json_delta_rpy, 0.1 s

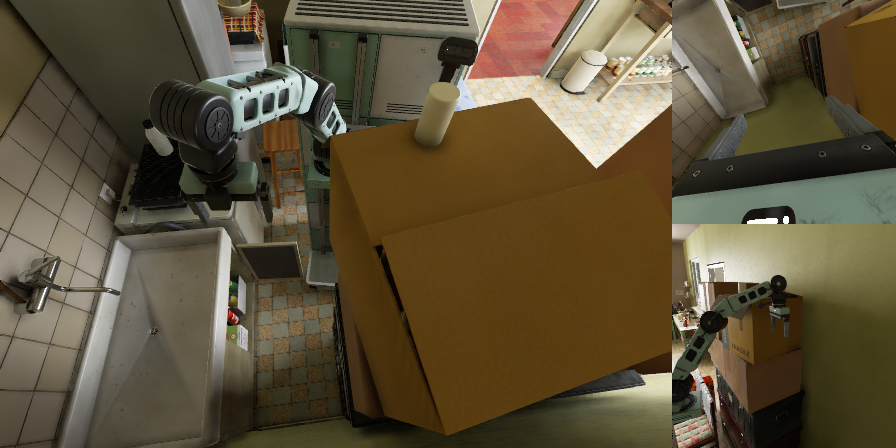R 705 -265 1684, 5 0 -100, -11 99 -1, 110. Camera 990 -63 2175, -50 -2 -87, -8 100 2

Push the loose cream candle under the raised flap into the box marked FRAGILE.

{"arm": {"position": {"x": -5.4, "y": 7.4, "z": 16.4}, "rotation": {"roll": -1.4, "pitch": -2.8, "yaw": 7.3}}}
